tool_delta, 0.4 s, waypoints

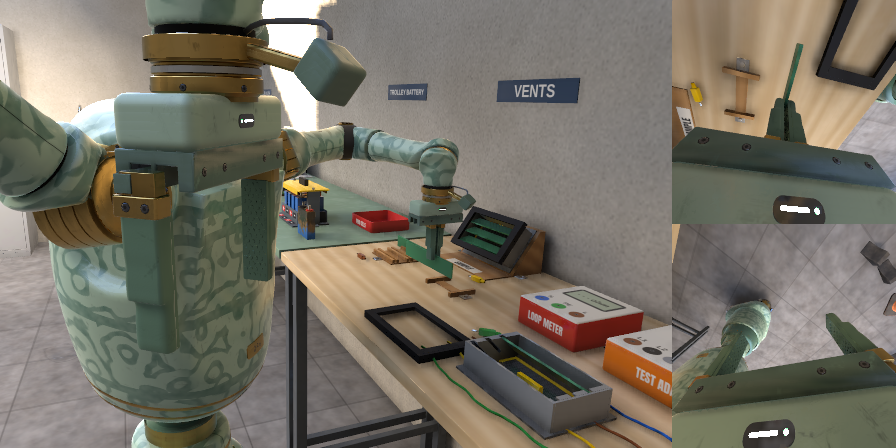R -74 120 315, 0 100 0, -30 0 -95, 110. L 222 333 1121, 0 100 1, -92 0 -39, 3. Base. Camera 443, 0 23 97, 100 -2 0

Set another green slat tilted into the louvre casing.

R500500500500500500500 L646547501512499499497 B500500500
